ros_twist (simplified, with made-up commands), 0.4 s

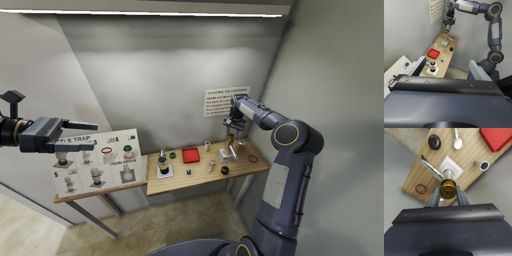R 573 -341 181, 0 0 -100, 70 72 0, 39. L 398 236 425, 24 -87 -43, -94 -32 12, 110. Base. Camera 58 -15 684, 77 -14 -62, -17 -98 0

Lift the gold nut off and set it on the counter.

right_twist: {linear: {x: -0.001, y: -0.001, z: 0.082}, angular: {x: 0.00, y: 0.00, z: 0.00}}
right_gripper: {position: 0.001}
left_twist: {linear: {x: 0.000, y: 0.000, z: 0.000}, angular: {x: 0.00, y: 0.00, z: 0.00}}
left_gripper: {position: 0.110}
cmd_vel: {linear: {x: 0.000, y: 0.000}, angular: {z: 0.000}}
